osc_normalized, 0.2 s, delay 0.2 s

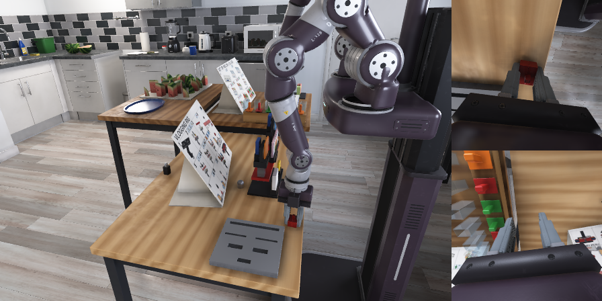R 333 -422 241, 1 1 -100, -14 99 1, 43. L 215 228 16, 1 1 -100, -100 9 -1, 27. Base. Camera 205 971 607, 26 -86 -43, -96 -27 -3

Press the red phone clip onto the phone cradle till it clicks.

[0.000, 0.000, 0.000, 0.000, 0.000, 0.000, 0.08, 0.001, 0.001, 0.241, 0.000, 0.000, 0.000, 1.00, 0.000, 0.000, 0.000]
